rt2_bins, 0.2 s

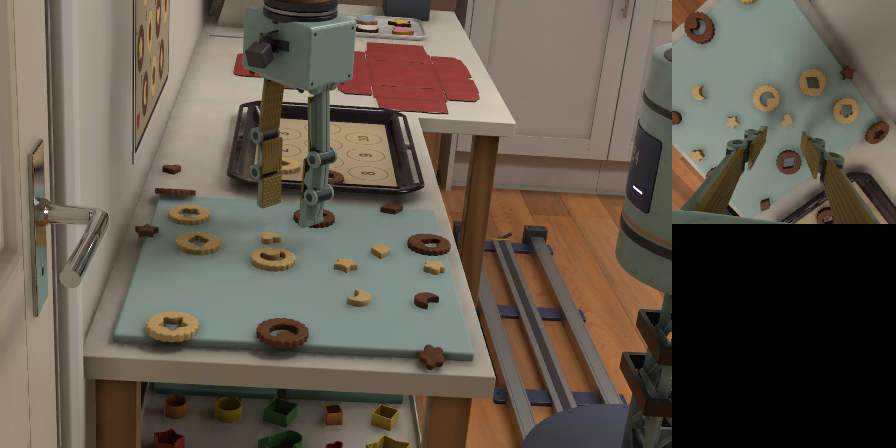R 681 296 867, -1 -2 -100, 69 -72 1, 67. Camera 685 1638 1399, -4 -92 -39, -100 2 7

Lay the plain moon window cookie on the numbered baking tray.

0 135 161 126 128 128 118 158
